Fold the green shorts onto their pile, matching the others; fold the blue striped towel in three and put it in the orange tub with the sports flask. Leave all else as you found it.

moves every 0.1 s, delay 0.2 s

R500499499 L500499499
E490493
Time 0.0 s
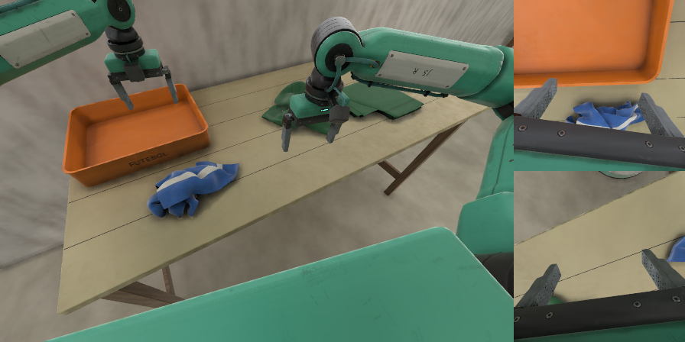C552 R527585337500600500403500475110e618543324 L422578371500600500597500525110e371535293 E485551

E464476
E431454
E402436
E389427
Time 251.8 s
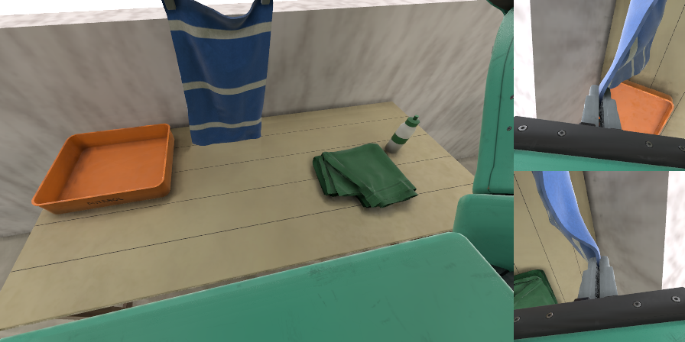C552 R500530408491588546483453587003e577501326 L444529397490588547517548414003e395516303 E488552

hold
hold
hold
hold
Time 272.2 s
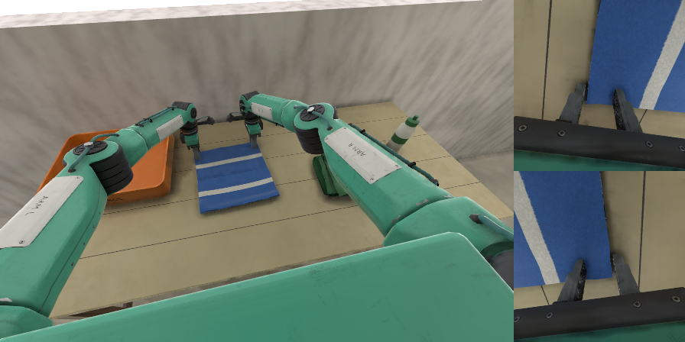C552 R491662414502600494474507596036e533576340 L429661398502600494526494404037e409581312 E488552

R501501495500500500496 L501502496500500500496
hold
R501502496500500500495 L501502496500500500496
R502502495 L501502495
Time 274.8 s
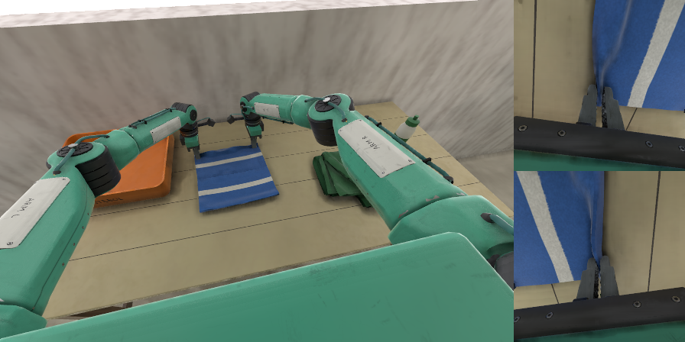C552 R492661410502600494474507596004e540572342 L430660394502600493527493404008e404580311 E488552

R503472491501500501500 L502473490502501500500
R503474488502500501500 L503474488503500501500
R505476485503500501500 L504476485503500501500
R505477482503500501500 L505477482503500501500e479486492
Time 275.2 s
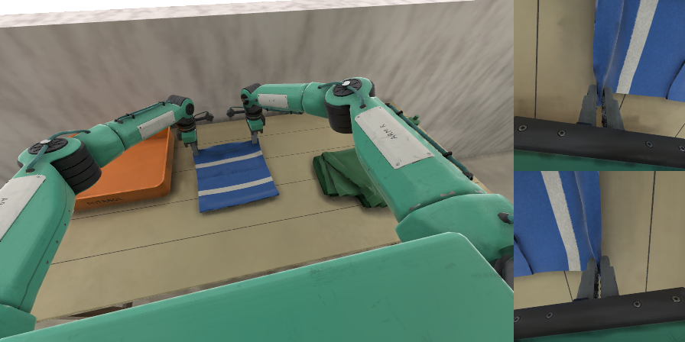C552 R493651407501600495474505596004e548564344 L431651391502600495525495403007e396576309 E488552

R506480480504500501500 L505479481504500501500e480485493
R506482479504500501500 L505482480504500501500
R506484478505501501500 L505484479505500501500
R506485478506501502500 L506485477506500501500
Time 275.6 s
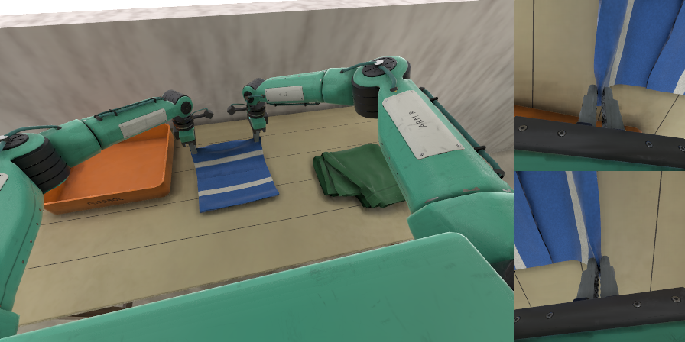C552 R495641399500600501474499597004e563551344 L433641383500600502526502403007e383568304 E488552

R506486476507500502500 L506486476507500501500
R507488475507500502500e520482495 L507488476507500502500
R507491475507500502500e517484495 L507491475506500502500
R507494475507500502500e516488495 L507494475506500502500
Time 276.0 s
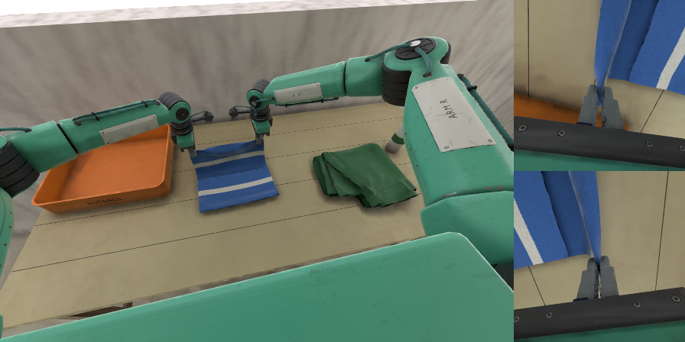C552 R497636391498599510475490596004e571544343 L435636375498599510526510404007e376566300 E488552

R507498475507500502500e515490495 L506498476507500502500
R506501475507500502500e514491495 L507501476508500502500
R507504475508500502500e512496496 L507504475508500502500
R507507474508500502500e514507497 L507506475508500502500
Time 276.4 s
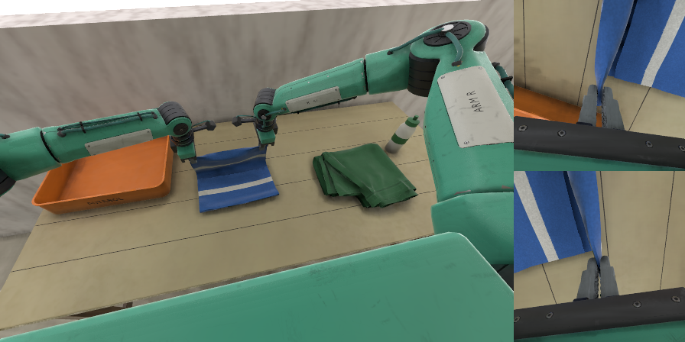C552 R500635381495598520475479595004e579538340 L438635365495598520525521406007e369564296 E488552

R506508475508500503500e518515497 L506508476508500502500
R506509477508500503500e513516498 L507509476507500502500
R506511478508500502500 L506511477507500502500
R506512479508500502500 L505512479508500502500
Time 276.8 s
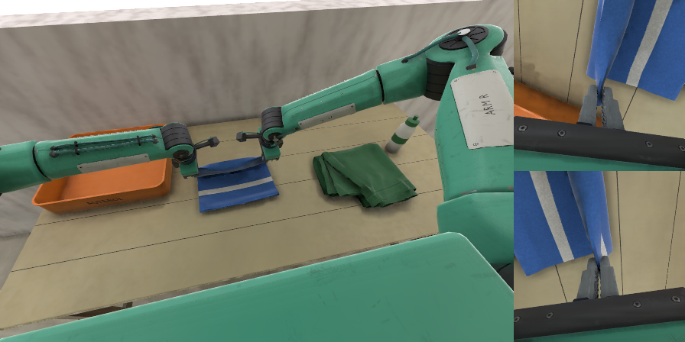C552 R503638370491594533476466591004e588540338 L441638353492594533524534409007e365566292 E488552

R506514479509500502500 L505514480508500502500
R505515481509500502500 L505516481508500503500
R505518482509500502500 L505518482508500503500
R505519483508500502500 L505519482508500502500e504514500
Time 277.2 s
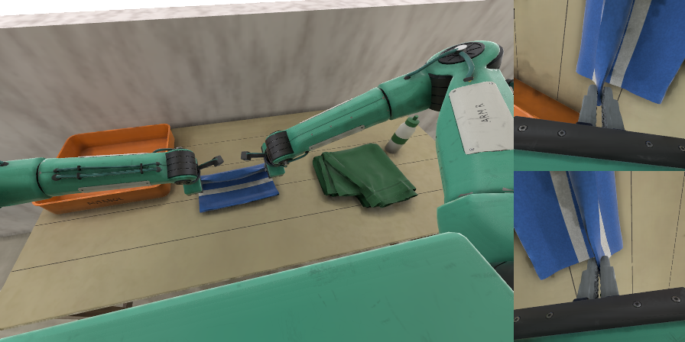C552 R505643362489590543477456587004e590544338 L443644346489590542523544413008e364570291 E488552

R504519483508500502500 L505519483508500502500e503516499
R503518485508500502500e504529498 L504518485508500502500e503518498
R502515488506500502500e505528497 L503515488506500501500
R502511492504500502500e506523496 L502511492504500501500
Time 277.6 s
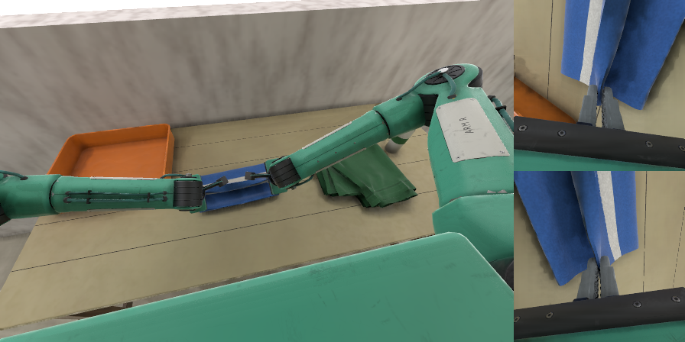C552 R507651356486584553478446581004e592554338 L445652339486584553522555419007e365576290 E488552

R501505496e503514497 L501506495
R500501498
R500499499501500500500
hold
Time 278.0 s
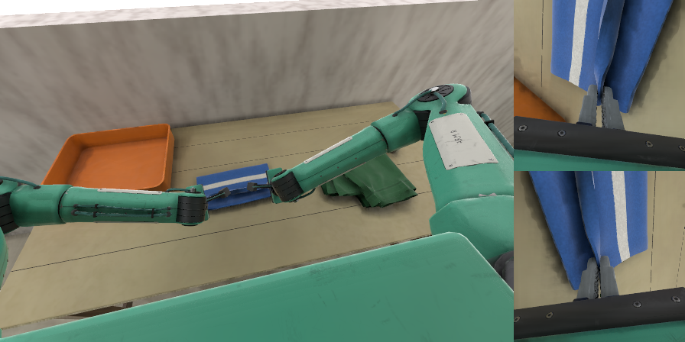C552 R507656353485581556480442579004e594564336 L445656337485581557521559422007e366581289 E488552

hold
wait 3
R499500501 L500500500
R499500502 L500500501
hold
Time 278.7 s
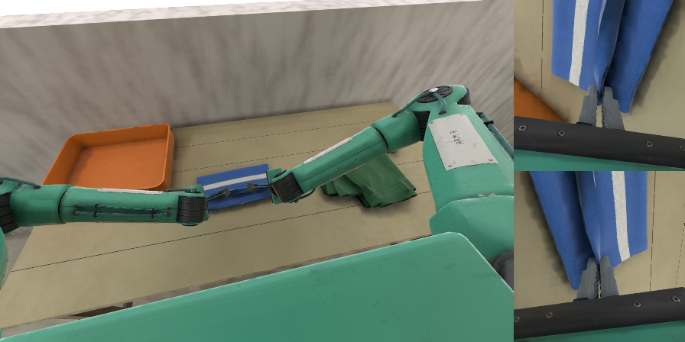C552 R507656353485581557480441578004e594564336 L445656337485581557521559422007e367581289 E488552

hold
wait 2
R500498499500500500510 L500498499
R500497499500500500508 L500497498500500500505
R500496498 L500496498
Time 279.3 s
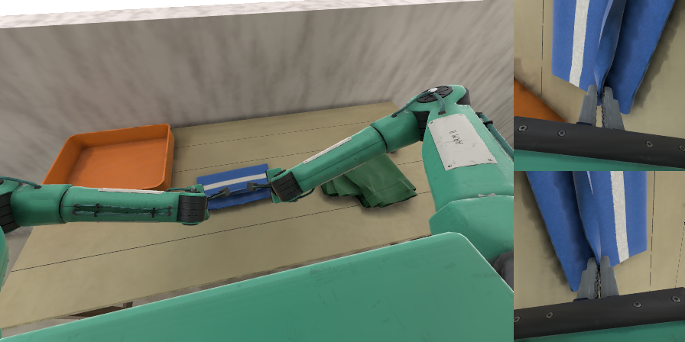C552 R507656354485581557479441578004e594564336 L445656337485581557521559422007e367581290 E488552

R501496498501500500507 L500496498500500500511
R501495498 L500496499
R500495498500500500508 L500495499500500501503
R500496498 L500496498
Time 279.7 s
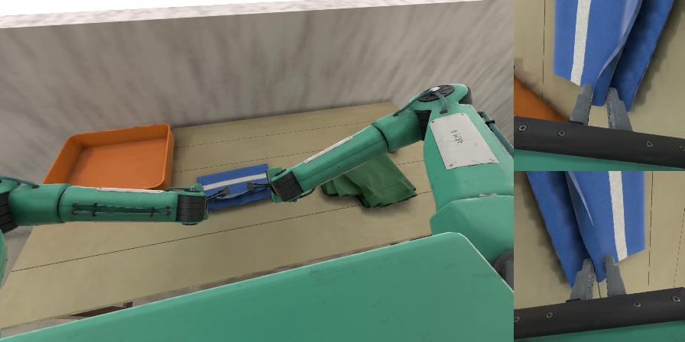C552 R507655353485581557479441578020e594563336 L445655337485581557521558422021e366581289 E488552

L501497498
hold
R500499499
hold
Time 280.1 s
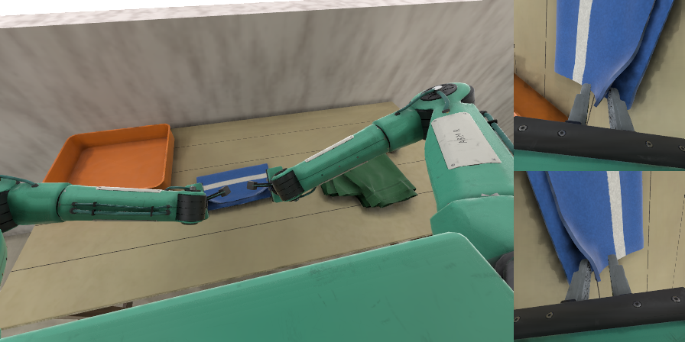C552 R507654353485581557479441578024e595563336 L445654336485581557520559422024e367580290 E488552

hold
R502495490501500500500 L502495491502500500500
R504490483502500500505 L504490483502500500505
R504484482500500499500 L504484483500500500500
R503480488497500498507e502482501 L503479489497499499507
R501476496492500497500 L500476496492499497500
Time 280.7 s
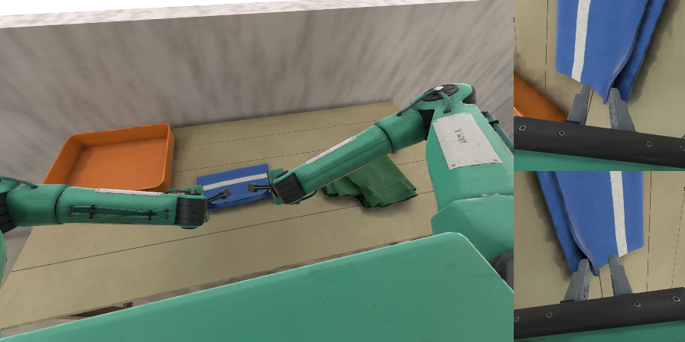C552 R508651349485580558479440577029e596562336 L446651332485580558520560422029e366580289 E488552

R499474502487500496507 L498475501487500496508
R498479506485500496500 L498480506485500496500e495475502
R496487509485500496508 L499488510485500496507e500481504
R495495515486500496500 L500494516486500496500
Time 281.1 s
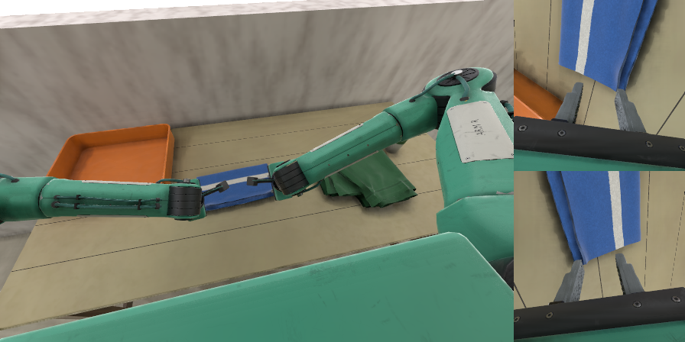C552 R509643347488587549477450583043e596553336 L446643331487586549523550417044e364575289 E488552

R493498521486501496507 L500497522486501496507
R490499526486501497500 L500499528486500496500
R489499529486500497507 L499499531486500496507
R490499530487500496500 L498500532487500496500
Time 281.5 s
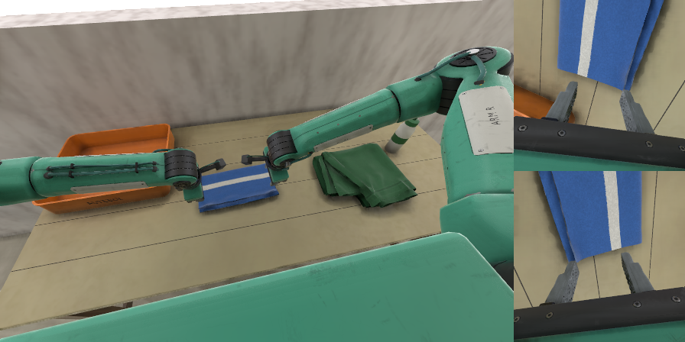C552 R506639355494596526475473593058e592545337 L446639339493596527525527407058e365568292 E488552

R491499529487500496500 L498500530487500496500
R492502526488500497500 L496502527488500497500
R492506524488500497500 L495506524488500497500
R494512522489500497500 L495512522489500497500
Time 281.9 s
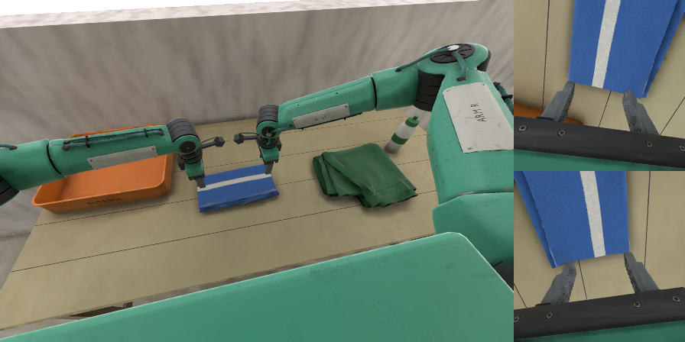C552 R502639368499600506475494596065e583547340 L446639353499600506526507404065e372568297 E488552

R494516520490500497500 L494517520490500497500
R496516516493500498500 L495516516493500498500
R497511511495500499500 L496511510495500499500
R499505504e489507502 L498504504
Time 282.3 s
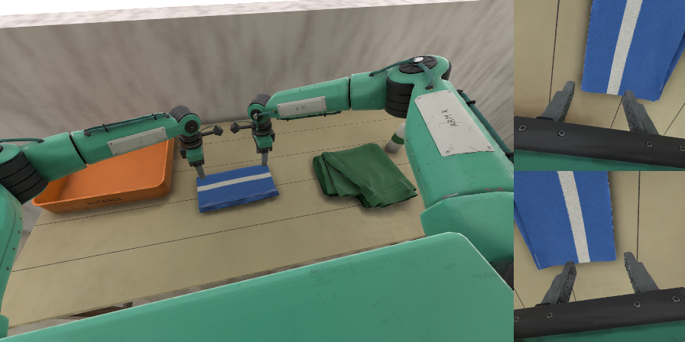C552 R500644376503600492475509596065e575553342 L444644361503600492526491404065e377572300 E488552

Re493501502 L500500501500500500500e505500503
L500499499e503498502
R500498499500500500500
hold
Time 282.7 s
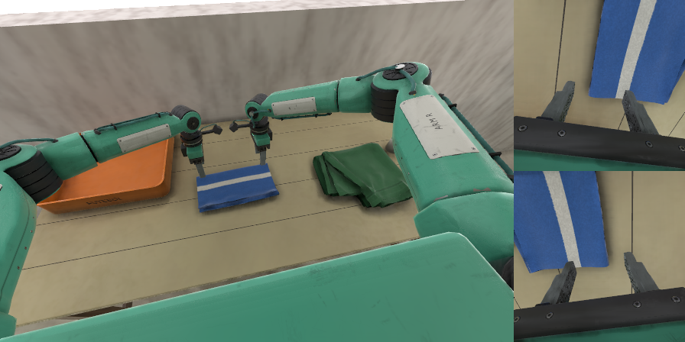C552 R499647379504599487475514596065e571555343 L443647364504599487526487404065e381573302 E488552

hold
R500504499 L500504499
R500509498 L501509498
R500515498 L501514497499500500500
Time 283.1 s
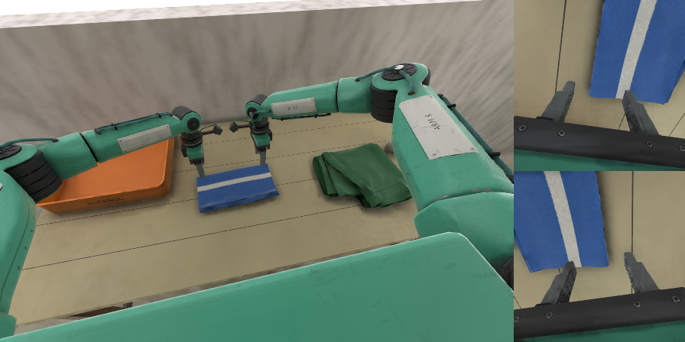C552 R499648379504599486475514596065e571556343 L443648364504599487526487404065e380573302 E488552

R500517498 L501517498
R500518497 L501519498
R500518497 L501518498
R500514498 L501514497
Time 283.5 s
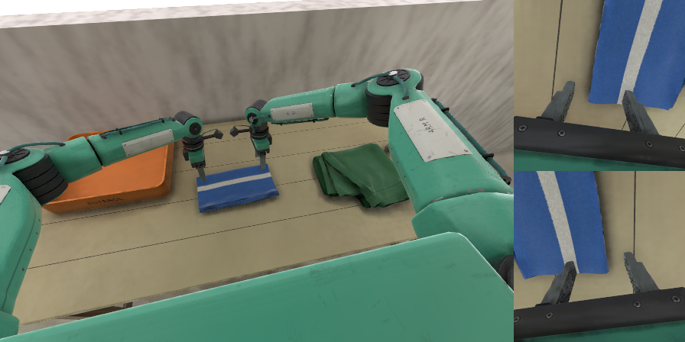C552 R499654379504599486475514596065e569560343 L443654364504599486526486404065e382578302 E488552

R500509498 L501509498
R501504498
L500500499
R500499499 L500499499
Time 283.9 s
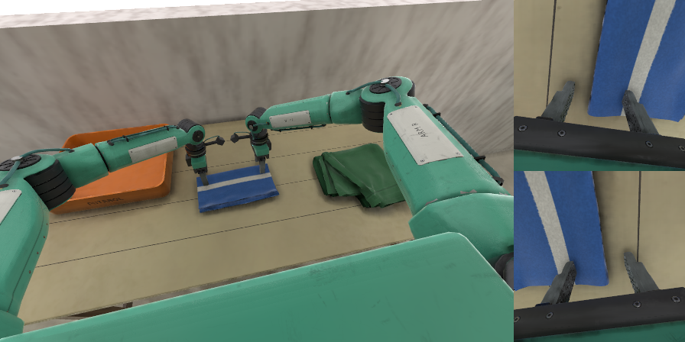C552 R498660378504599486475514596065e568563343 L443660364504599486526486404065e383580302 E488552

R500499499
hold
R500500499 L500501499
R500501499 L500502498
R500502498 L500503498
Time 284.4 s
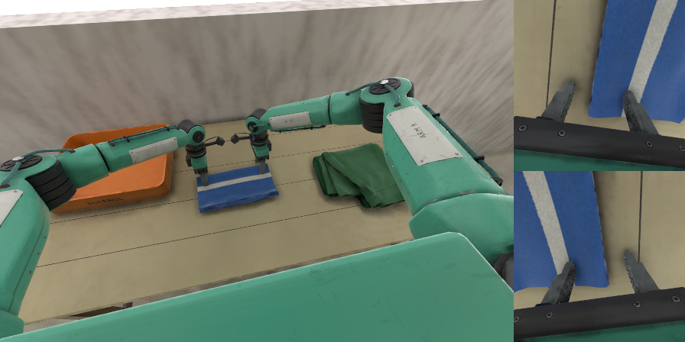C552 R499660378504599487475514596065e568563343 L443660364504599486526486404065e383580302 E488552

R501503498 L500503498
L500504498
R500502499
hold
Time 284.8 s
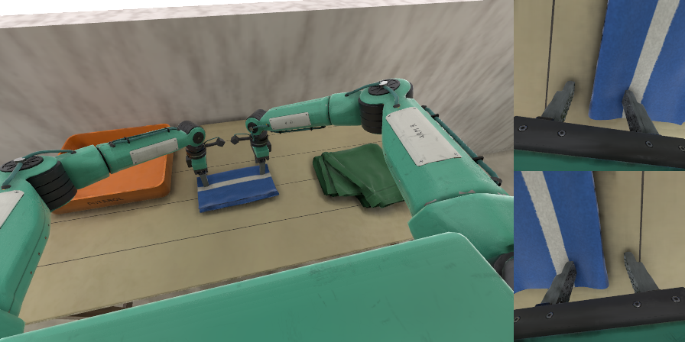C552 R499661378504599486475514596065e568564343 L443661364504599487526486404065e383581302 E488552

R500502499 L500503498
hold
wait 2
R500502499500500500495 L501503498499500500495
R501502498 L501503497
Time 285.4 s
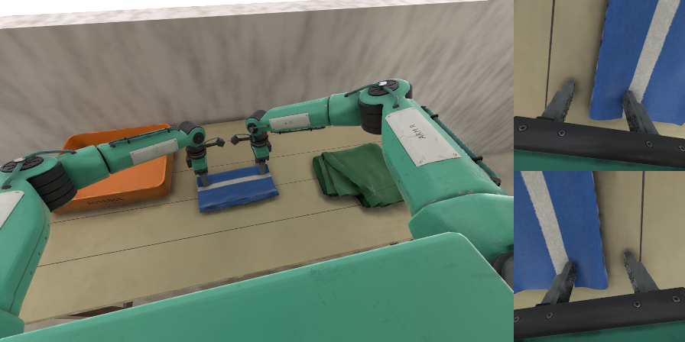C552 R499661379504599487475514596065e568564344 L443661364504599487526487404065e383581302 E488552

R501502497500500500488 L501502496499500500493
R501502496
R501502496500500500491 L501502496500500500493
R501501496 L501502495
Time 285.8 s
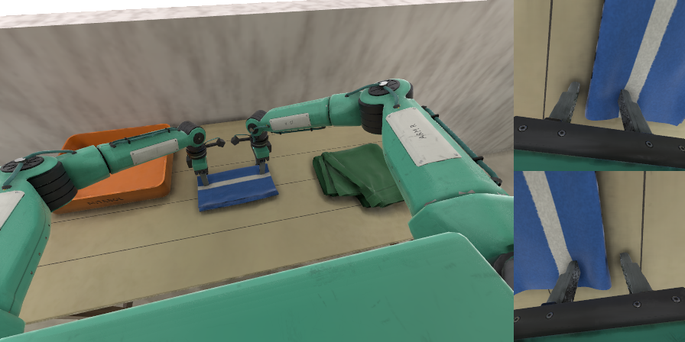C552 R499662378504599487475514596052e568564343 L443661363503599486526486404053e383581302 E488552

R501501496500500500494 L501502496500500500494
R501502496 L501502496
R501502497500500500493 L501502497500500500490
R501502497 L501502496
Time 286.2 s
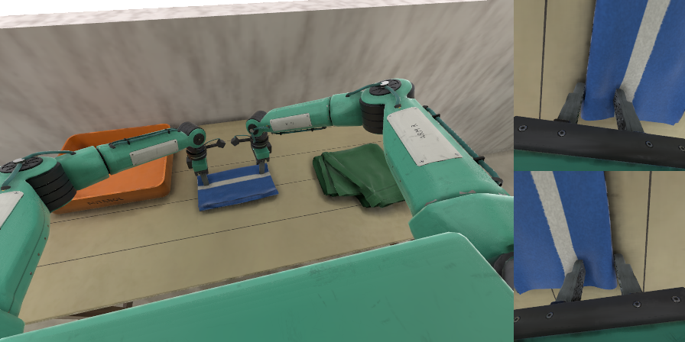C552 R499661377504599486475514596040e569564343 L444661362503599486526486404040e383581302 E488552

R501502497501500501491 L500503496501500500495
R502502496 L500503496
R502503496500500500492 L500503496500500500492
R501503496 L501503496
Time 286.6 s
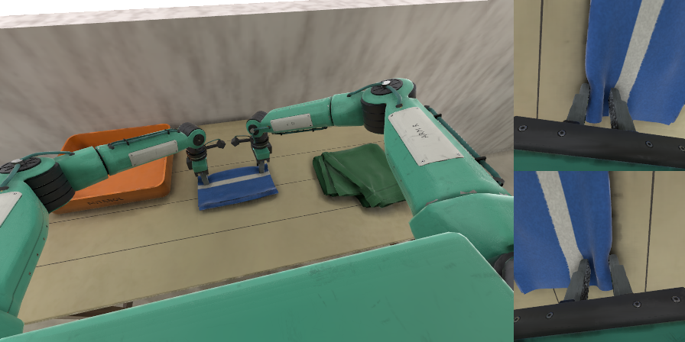C552 R499661376504599487475514596026e569564343 L444661361504599487526486404026e382581301 E488552

R501502497500500500494 L500503496500500500493
R501502496 L501503496
R501503497500500500493 L500503496500500500493
R501502496 L501503495
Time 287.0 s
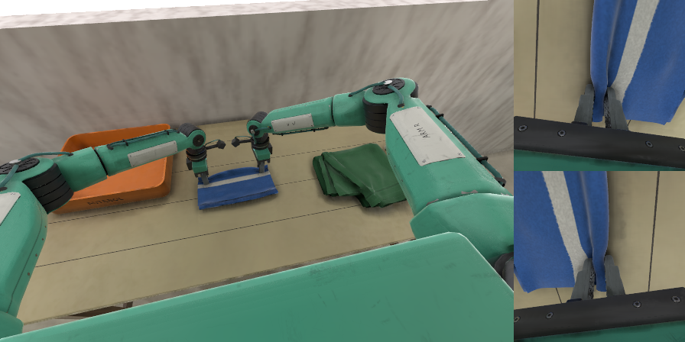C552 R499661375504599487475514596014e570563343 L444661361504599487526486404014e382581301 E488552

R501502496500500500494 L500503495500500500494
R501502496500500500494 L500503495500500500495
R502502496500500500495 L500503496500500501495
R501502497500500500495 L500503496499500501495
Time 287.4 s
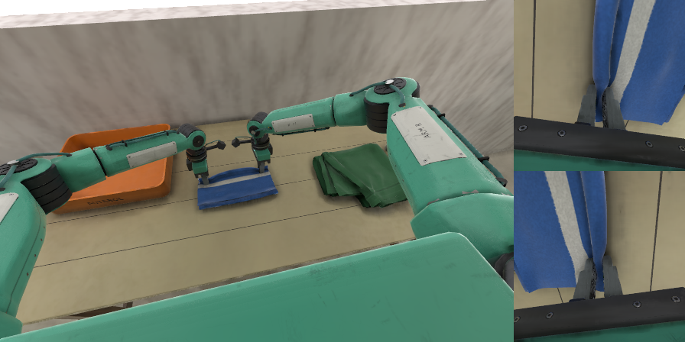C552 R500661374504599487475514596010e571563343 L445661360504599487526486404010e381581300 E488552

R501503498500500500495 L500503497499500500495
hold
R501502498 L499503498
hold
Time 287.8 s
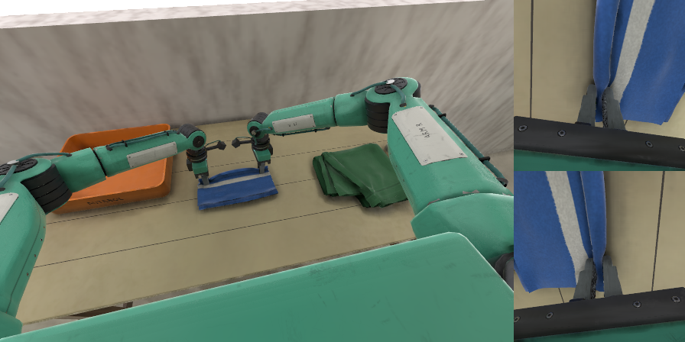C552 R500661374503599487475514596010e571563343 L445661359504599486526486404009e381581300 E488552

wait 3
R501494497 L499495497
R501485496 L500486495500500501500
R502476494 L500477494
R502471492 L501471492501501501500
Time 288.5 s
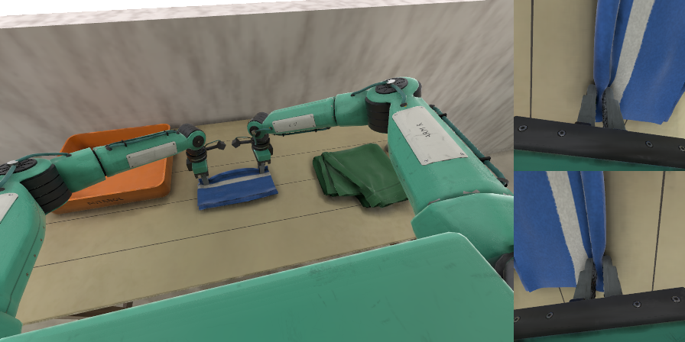C552 R500659373504599487475514596009e572561343 L445659359504599486526486404009e380580300 E488552

R502468490501500500500 L502469490
R503470487502501500500 L502470487502501501500
R504471484503501500500 L503471485503501501500e490484497
R504472482503501501500 L504471484503501500500
